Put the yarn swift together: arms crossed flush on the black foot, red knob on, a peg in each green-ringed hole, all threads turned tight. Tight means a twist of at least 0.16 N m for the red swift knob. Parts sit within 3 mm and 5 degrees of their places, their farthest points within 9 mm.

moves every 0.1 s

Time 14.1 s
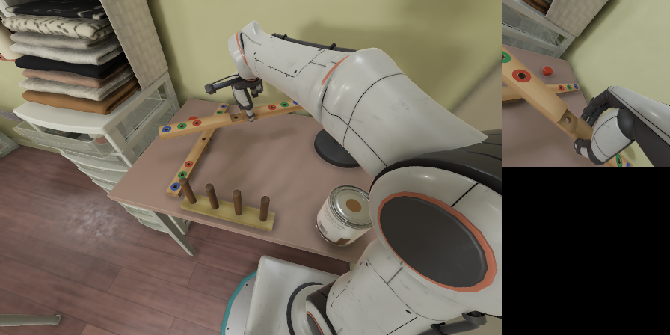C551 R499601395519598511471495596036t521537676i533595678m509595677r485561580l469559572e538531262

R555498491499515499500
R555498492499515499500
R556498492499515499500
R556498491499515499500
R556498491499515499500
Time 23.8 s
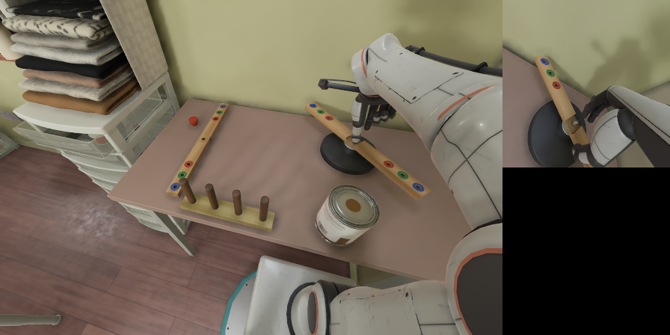C551 R588603371520598492555495583061t522525677i534608678m509608678r486557594l470555585e543530245

R455499509501482501500
R452500510500481501500
R451500511500481501500
R451500511500481501500
R451500510500481501500
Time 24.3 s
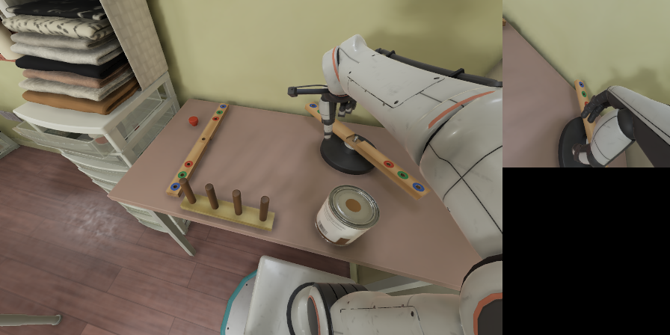C551 R562603378523597499523496597061t522525677i534608678m509608678r486557594l470555585e543530242

R451500510501481501500
R451500510501481502500
R451500510500481502500
R452500510500481501500
R451500511500481501500
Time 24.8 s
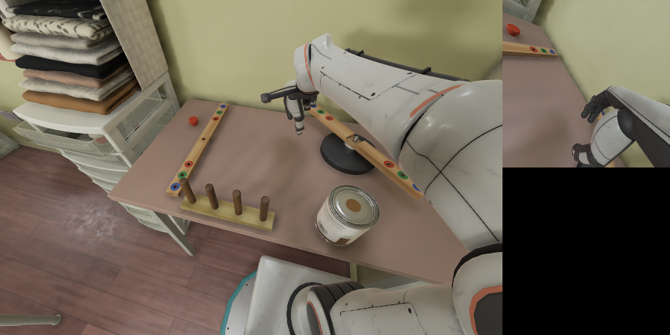C551 R536603384523597507487496599061t522525677i534608678m509608678r486557594l470555585e544530244

R451500511500481502500
R451500511500481502500
R452500510501481502500
R451500510501481502500
R451500510500481501500
